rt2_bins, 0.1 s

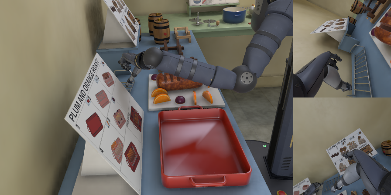R 480 -179 429, 42 84 -35, 90 -43 5, 96, tips 15 -12 123, 21 106 124, 4 106 125, -13 107 122, -28 104 102. L 668 266 128, 60 -14 -79, -29 88 -37, 58, tips 15 3 125, 15 -96 125, 6 -44 74, -10 -41 66, -21 -39 60. Base. Camera 412 1250 591, 15 -86 -50, -99 -14 -6

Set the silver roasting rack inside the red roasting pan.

0 128 128 128 128 128 128 0 128 128 128 128 128 128 128 128 128 128 128 128 128 128 128 133 124 123 139 125 120 102 128 128 128 128 128 128 128 128 128 128 128 128 128 128 128 128 128 128
